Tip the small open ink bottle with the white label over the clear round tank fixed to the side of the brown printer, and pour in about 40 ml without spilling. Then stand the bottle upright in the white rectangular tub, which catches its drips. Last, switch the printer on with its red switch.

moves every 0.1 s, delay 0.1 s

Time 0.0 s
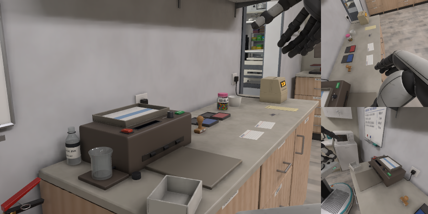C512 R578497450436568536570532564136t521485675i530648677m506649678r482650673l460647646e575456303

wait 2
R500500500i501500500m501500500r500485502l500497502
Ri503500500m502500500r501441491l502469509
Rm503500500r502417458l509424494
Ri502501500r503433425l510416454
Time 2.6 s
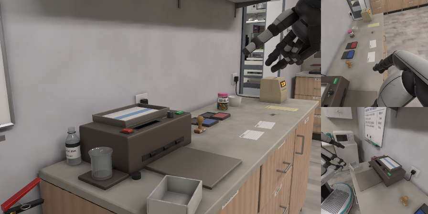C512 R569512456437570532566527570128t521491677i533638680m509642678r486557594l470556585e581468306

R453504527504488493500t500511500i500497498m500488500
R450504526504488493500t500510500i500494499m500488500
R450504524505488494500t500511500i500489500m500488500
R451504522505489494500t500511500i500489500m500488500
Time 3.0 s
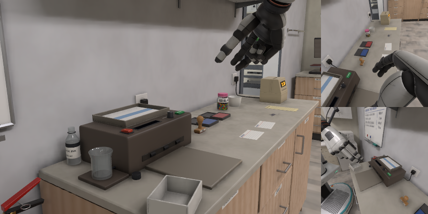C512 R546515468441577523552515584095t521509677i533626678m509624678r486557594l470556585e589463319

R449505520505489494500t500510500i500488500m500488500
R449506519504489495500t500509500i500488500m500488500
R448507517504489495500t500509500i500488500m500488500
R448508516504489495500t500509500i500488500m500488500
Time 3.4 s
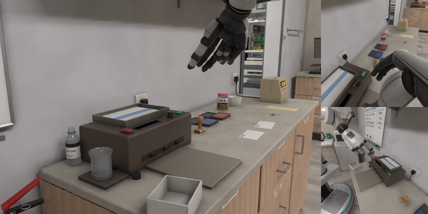C512 R526518475445581518540507591071t521519677i533613678m509610678r486557594l470556585e589460335

R449509514504489495500t500509500i500488500m500488500
R448510512504489495500t500509500i500488500m500495500
R448511510504490496500t500510500i500495500m500495500
R449512508504490496500t500501500
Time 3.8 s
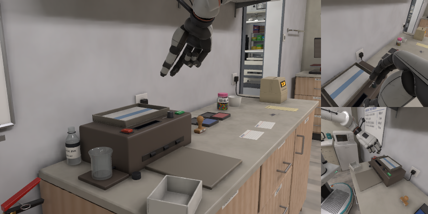C512 R503523480450586513525499597047t521531677i533599678m509599678r486557594l470556585e583459350

R448514507504490495500t501511498i500494499m500492498r499501497l500500497
R448515505504490495500t500504500i500498500m500499500r499500500l500500499
R448518503504491496500t500510498i500496499m500497499r500500499l500500499
R450519502504491496500t499498501i500502501m500503501r500500502l500500502
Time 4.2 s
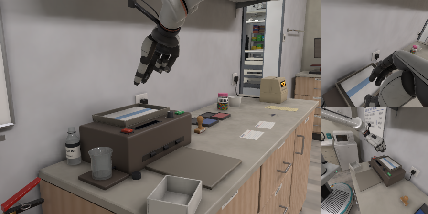C512 R480530483456589511510493599035t522538676i533595678m509595677r486557593l470556584e572461362

R450520500504490496500i500502500r500500501
R450521498504490496500
R453522497503491496500t500499500
R453524495503492496500l501500500
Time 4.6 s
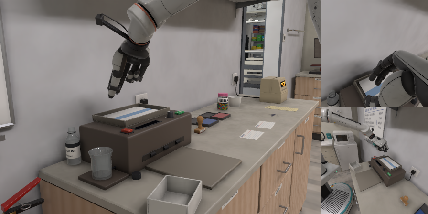C512 R458540482463592508494489599040t521536677i533597678m509597678r486557594l469556585e560466372

R454526494504492496500
R456527493504491496500
R465521494503493497500
R476515495502495499500
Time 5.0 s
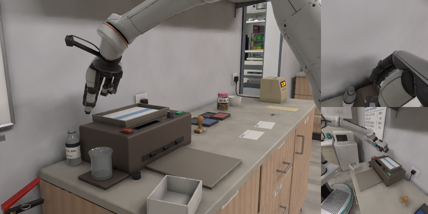C512 R438552479469595508481485597040t521536677i533597678m509597678r486557594l470556585e547474378

R489507497
R498501499
hold
hold
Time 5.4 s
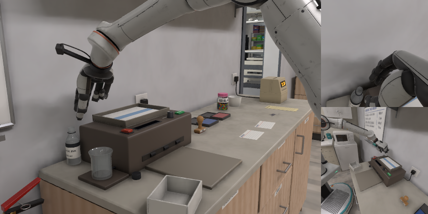C512 R436554479468594508479485597040t521536677i533597678m509597678r486557594l470556585e545475378

R501499500500500500500
R501499499
R499500499
R495502500500501499500
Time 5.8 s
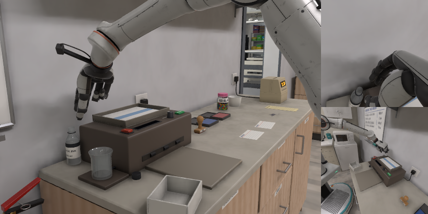C512 R436554479468595508479485597040t521536677i533597678m509597678r486557594l470556585e545475379

R490506501500502498500
R486510501500503498500
R487511500500503498500
R490511500500502498500
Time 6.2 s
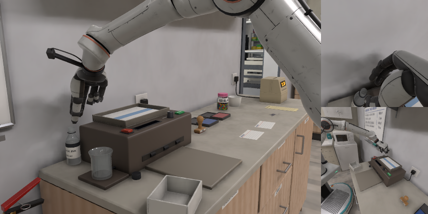C512 R430559480472596509483486598040t521536677i533597678m509597678r486557594l470556585e539480381

R493512500500501498500
R496512500500501499500
R498511499
R498509499
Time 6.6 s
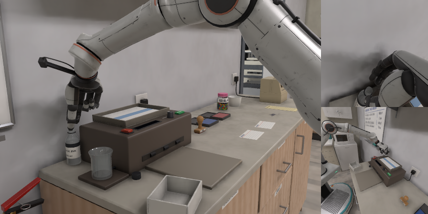C512 R428564480474596509484487598040t521536677i533597678m509597678r486557594l470556585e535484383

R499509500
R500509500
R501507499
R500505499
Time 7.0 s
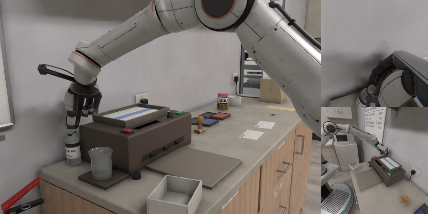C512 R427568480474596509484487598040t521536677i533597678m509597678r486557594l470556585e534485383

R500503499
hold
hold
hold
hold
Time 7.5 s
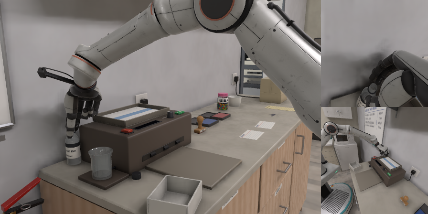C512 R427569480474596509484487598040t521536677i533597678m509597678r486557594l470556585e534485384

hold
R503498499
R503497499
hold
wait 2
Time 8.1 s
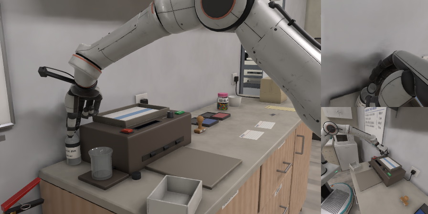C512 R427569480474596509484487598040t521536677i533597678m509597678r486557594l470556585e534485383

R501499499t500505500i500496500m500495500
hold
Rt500505500i500496500m500495500
Rt500504500i500496500m500495500
Rt500504500i500496500m500495500
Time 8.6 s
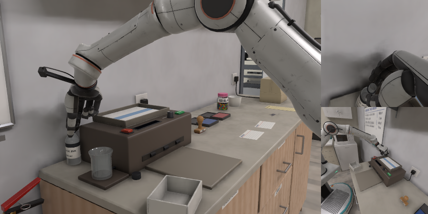C512 R427569480474596509484487598029t521541677i533593678m509591678r486557594l470556585e534485383

Rt500504500i500496500m500495500
Rt500504500i500496500m500495500
Rt500504500i500496500m500495500
Rt500504500i500496500m500494500
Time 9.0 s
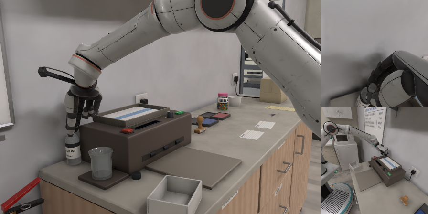C512 R427569480474596509484487598017t522547677i533587678m509585678r486557594l470556585e534485383

Rt500505500i500496500m500499499
Rt499500500i500496500
Rt500504499i500499500m500496499
Rt501508497i499498498m500493498r500500497l500500497
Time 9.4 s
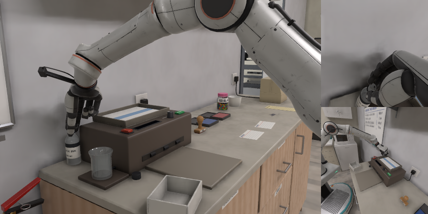C512 R427569480474596509484487598015t521548677i534584678m509584678r486557594l470556585e534485383

Rt501510497i499497499m500493498r500500496l501500496
Ri499497499r500500496
Rr500500496l501501496
Rr500500496
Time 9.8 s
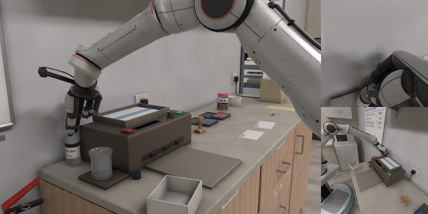C512 R427569480474596509484487598013t522549677i533585678m509582678r486557589l470556580e534485383

Rr500501496l501501497
Rr500501496l500501497
R500497497
R499494494r500501496l500501497
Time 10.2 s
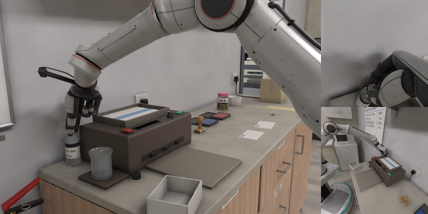C512 R427569480474596509484487598013t522549677i533585678m509582678r486558584l470557576e534485383

R497491491500502500500
R496489488501504500500r499501497l500501497
R497490486501507500500
R498492485500510500500t500510497i500496498r499502498
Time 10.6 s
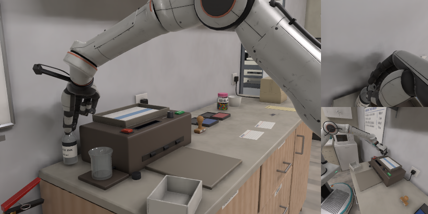C512 R425566476474596511488486598013t522549677i533585678m509582678r486558581l469559573e533484380

R499494486500512500500t500512496i500495498m499494497l500501499
R499496487500512500500m499493497r500502499
R499498487500513500500i499495499
R500500487500513499500
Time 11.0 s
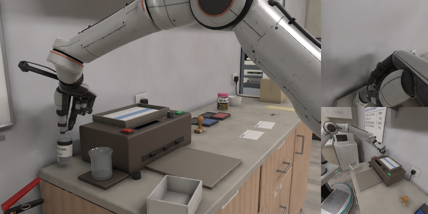C512 R425564471476596515506486599012t522550676i534584677m508582678r486560579l469560572e530485377

R500501488500513499500
R500501489500513499500
R501503490500512499500
R501504491500511500500
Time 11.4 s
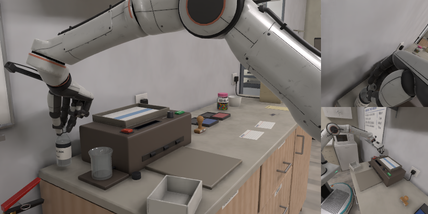C512 R424565466480596519525486596012t522550676i534584678m508581678r486561579l469560572e524490375

R501505494500509500500
R500505495500506499500
R501506497
R501504498500501500500
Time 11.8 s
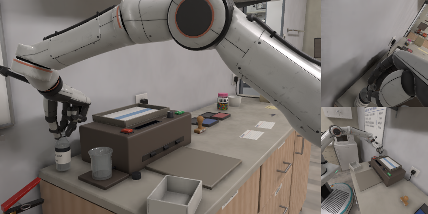C512 R424568464483596521536486592012t522550676i534584678m508581678r486561579l469560572e521493375

hold
hold
hold
R502499499
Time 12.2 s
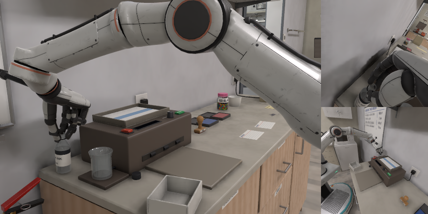C512 R424569463483596521537486592012t522550676i534584678m508581678r486561579l469560572e521494375

R502500499
R501501499
R501498499
hold
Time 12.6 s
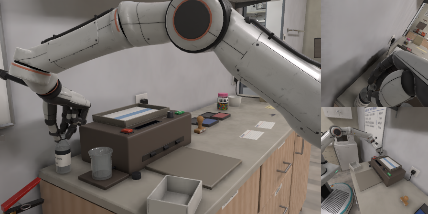C512 R424569463483596521537486592012t522550676i534584678m508581678r486561579l469560572e521494375

Rt500511497i499494498m500495498
hold
hold
hold
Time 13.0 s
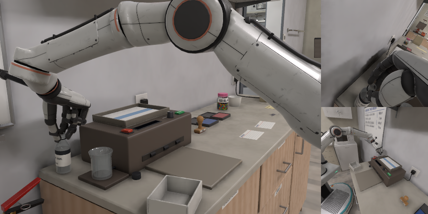C512 R424569463483596521537486592012t522550676i534584678m508581678r486561579l469560572e521493375

R501499500t500511497
R501500500t500505499i499497499m500498499
Rt500499500i500501500m500501500
R502500499500501501500
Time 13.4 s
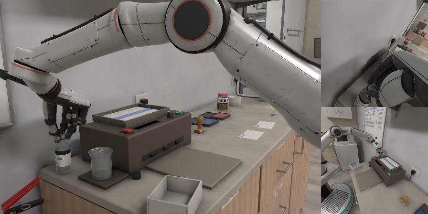C512 R424569463483596521537486592013t522549676i534584678m508582678r486561579l469560572e521494375

R502501499501502501500t500499500i500502500m500502500
R501500499501504503500t500498500i500502500m500502500
R501500498501505504500t500497500i500503500m500504500
R501499498502507505500t500491500i500509500m500511500r500497504l500499502
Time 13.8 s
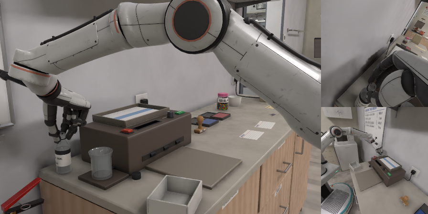C512 R424570464480595523541487590018t522547676i534587678m508584678r486561579l469560572e520494375

R501499498502508506500t500486500i500513500m500515500r500497509l501496505
R501500498503509507500t500483500i500517500m500517500r500499507l501498506
R502501499503510507500t500486500i500513500m500514500r500499504l502497505
R501502498502510507500r500500503l501499507
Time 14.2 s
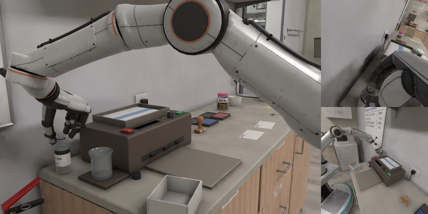C512 R424570463475592529554488584052t522530677i534604678m508603678r486558587l469557578e519495374

R501503499502510507500r500500503
R501504498503510507500r500500503
R501506498503510507500r500500503l500500502
R501508498502510506500r500500503
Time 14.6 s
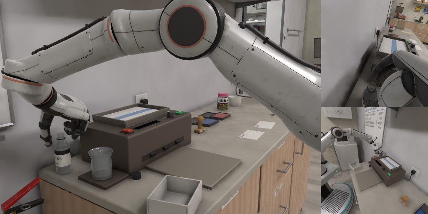C512 R424572463470587538569492572062t522524676i534609678m508608678r486557591l470555584e517497374

R501510499502509506500
R501512498502507505500
R501511498502507505500
R501511499501506504500
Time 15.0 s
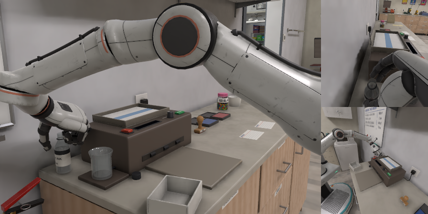C512 R423577463468584544577496564063t522524676i534609678m508608678r486558593l469555585e514501374

R501510500501504503500
R501507499
R501505499500501501500
R501502499
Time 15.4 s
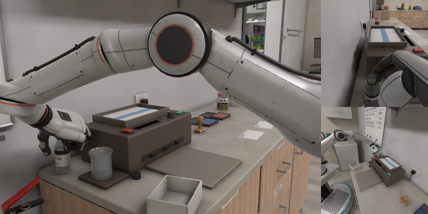C512 R423581463467582547580498560063t522524676i534609678m508608678r486558593l469555585e513503374

hold
hold
R503498500t500503500i500498500m501497500
R503498501t500505500i500495500m501495500
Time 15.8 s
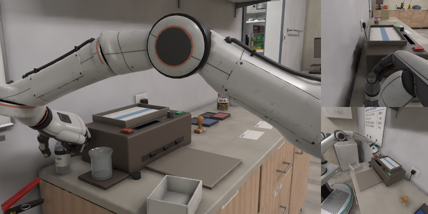C512 R423581463467582547580499559061t522525677i534608678m509608678r486558593l469555585e513503374

Rm500495500
Rt500504500i500495500m500495500
R502499499t500504500i500495500m500495500
Ri500495500m500495500
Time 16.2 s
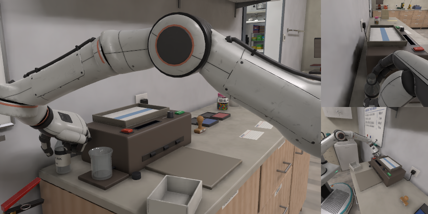C512 R424581464467582547580499559049t522531677i534601678m509601678r486558593l469555585e513503374

Rt500504500i500495500m500495500
Rt499504500i500496500m500495500
Rt499504500i500496500m500495500
Rt500499500i500495500m500499500
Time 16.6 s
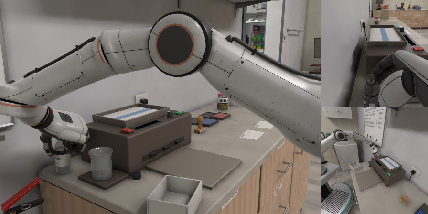C512 R424581464467582547580499559041t521534677i534596678m509595678r486558593l469555585e513503374

Rt501507499i499498500m500497499r500500499l501500499
Rt501515497i499495499m500494498r500500496l501501496
Rt502522495i498493498m499491497
Ri499491497m499491496r500500496l501501496
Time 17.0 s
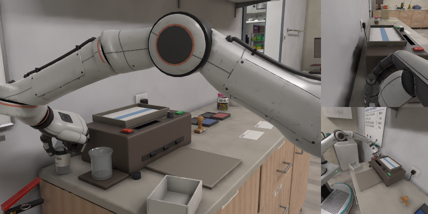C512 R424581464467582547580499559038t522536676i534595678m509595678r486558590l470556581e513503374

Rt501520495i499489497m499489496r500500496l501501496
Rr500501496
R501497499r500501496l500501497
R504490496r500501496l500501497
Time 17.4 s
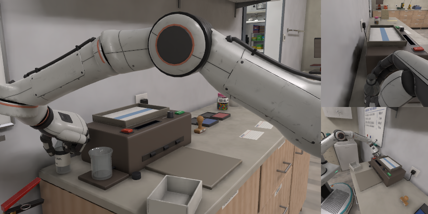C512 R424581464467582547580499559037t521536676i534595678m508594678r486558585l470557577e513503374

R506482492499501500500
R510475487496504501500r499501496l500501497
R512474484494507502500
R514477483492509502500
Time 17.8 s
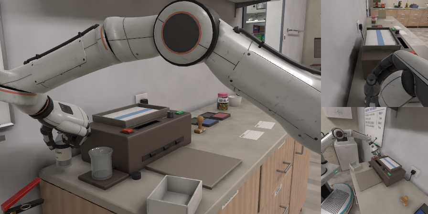C512 R427572459468584544584503555037t521536676i534595678m508594678r486559581l469559573e517497372

R514483482489510502500r500502499l500501499
R515487481488511503500
R516491481488512503500
R516493481488512503500
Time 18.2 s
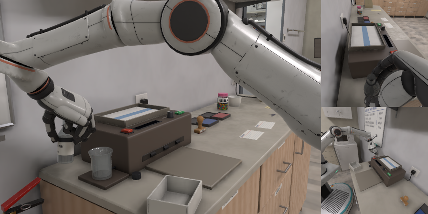C512 R434567449471589534592516537037t521536676i534595678m508594678r486561580l469560573e519494372

R516495481488511503500
R517497482488511503500
R516499483488511503500
R515500485487511503500
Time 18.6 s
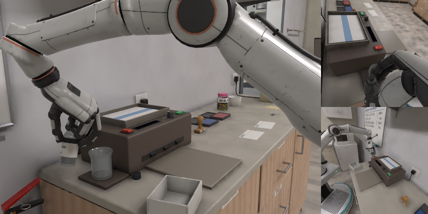C512 R440566442471593524595525520037t521536676i534595678m508594678r486561580l469560573e522491373

R515502487487511503500
R514503490488512503500
R513504493488511503500
R511505496487510503500
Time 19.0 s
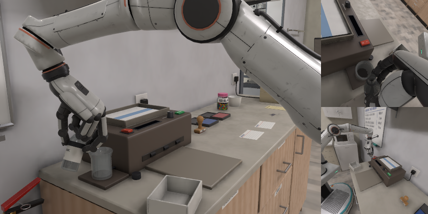C512 R446568436469594511595531496037t521536676i534595678m508594678r486561580l469560573e525490377

R510505499487509504500
R508504501487507505500
R506503501487504507500
R504503502487502509500
